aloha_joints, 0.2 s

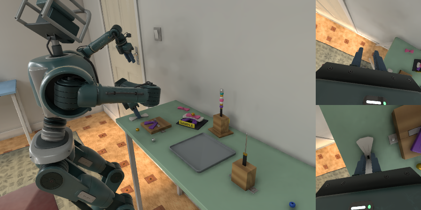R joints 75 -6 -98 98 -124 90 102, 350 119 795, 32 3 -95, 7 -100 0, 17. L joints 85 79 -56 118 -99 105 58, 414 403 1054, 37 17 -92, 42 -91 0, 32. Torso joints 328. Base. Camera 110 -996 1337, 28 87 -39, 94 -34 -8
[1.483, 1.382, -0.972, 2.055, -1.722, 1.833, 1.020, 0.29, 1.304, -0.096, -1.712, 1.717, -2.171, 1.564, 1.785, 0.15, 0.328, 0.000, 0.000, 0.000]

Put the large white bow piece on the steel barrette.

[1.483, 1.382, -0.972, 2.055, -1.722, 1.833, 1.020, 0.29, 1.338, -0.090, -1.676, 1.740, -2.127, 1.586, 1.745, 0.00, 0.328, 0.000, 0.000, 0.000]
